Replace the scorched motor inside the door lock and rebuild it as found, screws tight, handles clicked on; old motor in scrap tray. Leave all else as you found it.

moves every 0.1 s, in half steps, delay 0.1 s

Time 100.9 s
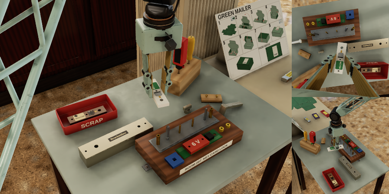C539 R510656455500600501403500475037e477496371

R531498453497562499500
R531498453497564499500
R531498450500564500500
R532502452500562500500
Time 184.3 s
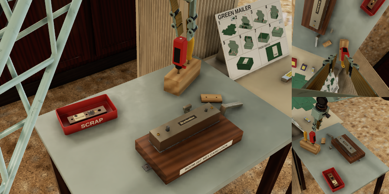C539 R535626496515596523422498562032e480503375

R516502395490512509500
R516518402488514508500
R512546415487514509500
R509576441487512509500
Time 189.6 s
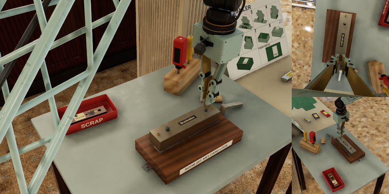C539 R550656445500600500444500583010e500501364

R500506500
R500512500
R500518500
R500520500
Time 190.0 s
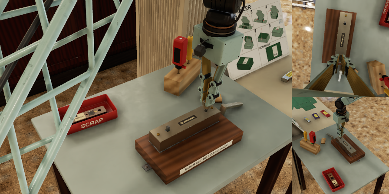C539 R550658445500600500445500583010e500502365

R500520500
R500520500
R499522498
R500522500
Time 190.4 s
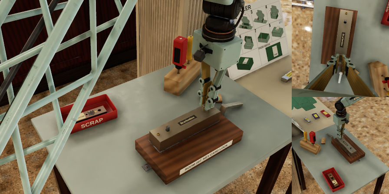C539 R550662445500600500445500583010e501504366

R497526499
R497528499
hold
hold
R497512499
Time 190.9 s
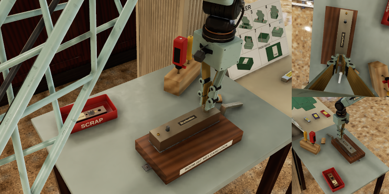C539 R550662445500600500445500583010e501504366

R497500499
R497496499
hold
hold
R497496499500500500533
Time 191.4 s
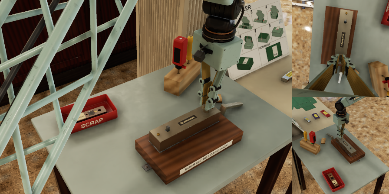C539 R550662445500600500445500583010e501504366

hold
hold
hold
hold
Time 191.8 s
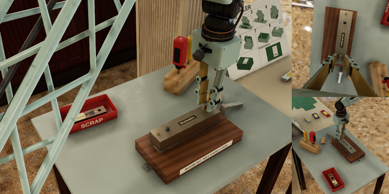C539 R550661445500600500445500583041e501503366

hold
R501490502
R501472502
R512460511498500504500
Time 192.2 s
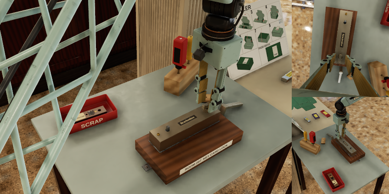C539 R550660445500600500445500583044e501503366

R534464533494500509500
R555480550490500514500
R564494558490500514500
R561506558492500513500
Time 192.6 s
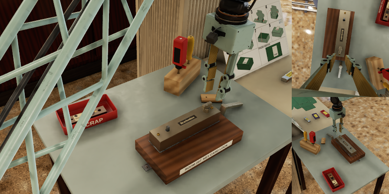C539 R558653452493600495445500583044e505509368

R553520553493500512500
R549530547493500512500
R539544536493500512500
R525566526493500512500
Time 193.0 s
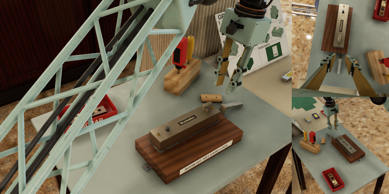C539 R569656463484598489445501583044e517534378

R513580515493500512500
R506576506495500511500
R503562501497500509500
R500536500499500506500
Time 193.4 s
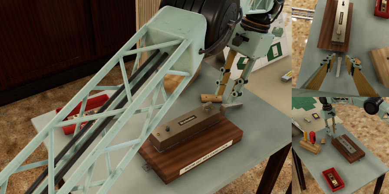C539 R571671465476596483444501583044e524561385

R500516500
R500502500
hold
hold
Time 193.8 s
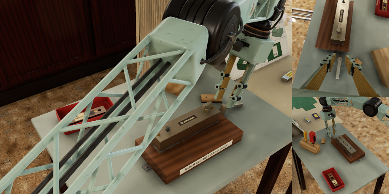C539 R571674465474595483444500583044e526567386

hold
R500516500
R500532500
R500542500
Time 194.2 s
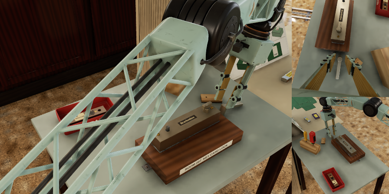C539 R571676465475595483444500583044e526567386

R500540500
R500532500
R500526500
R500514500
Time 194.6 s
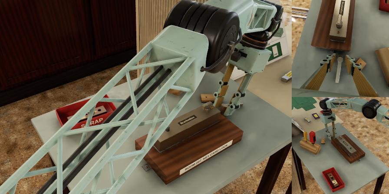C539 R571684465474595483444500583044e526572387

hold
hold
R500500500500500500460
R500502500500500500460
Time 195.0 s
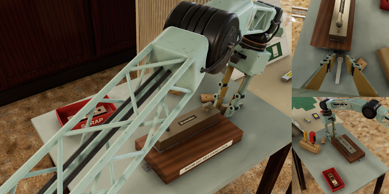C539 R571685465475595483444500583044e527573387

R500502500500500500460
R502500499500500500464
hold
hold
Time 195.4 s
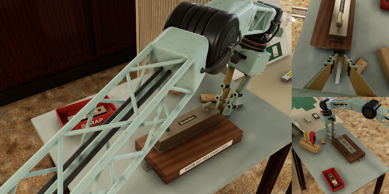C539 R571685465474595483444500583023e527573387

R500498500
R500488500
R498472501499502498500
R498440501499518496500
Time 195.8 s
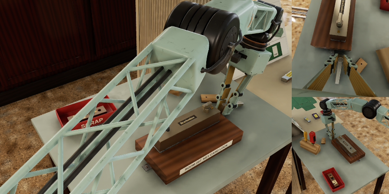C539 R571684465474595483445500583022e527573387

R500414500497534492500
R502394499498544489500
R497396499498546489500
R482408488499544491500
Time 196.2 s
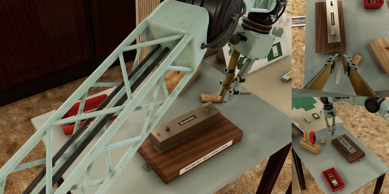C539 R571666465477596488468504595022e525557384

R470424477499540491500
R456446467499538491500
R444468456497538492500
R433486447497540492500
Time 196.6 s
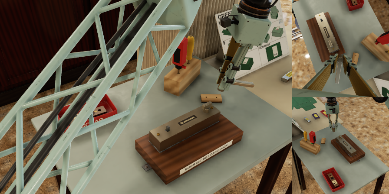C539 R564652460481598494498505600022e518531375

R424492441497542492500
R419494437496544491500
R418498435494546492500
R416498433494548492500
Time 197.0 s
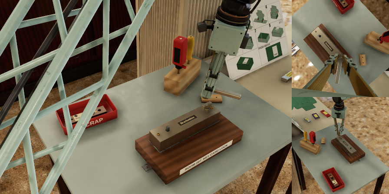C539 R548651447487599500531504595022e506507365

R418498435494548492500
R416498436494546492500
R418500435494546492500
R420506438493546493500
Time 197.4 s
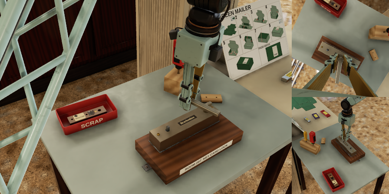C539 R530651433495600502562502578022e492490356

R433522447494544494500
R450536461494536494500
R474530479496520498500
R491516494
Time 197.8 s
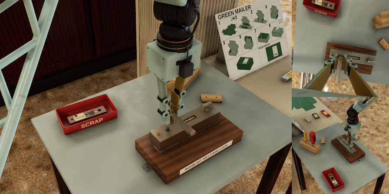C539 R517657423501600501582499557022e482482353

hold
hold
hold
hold
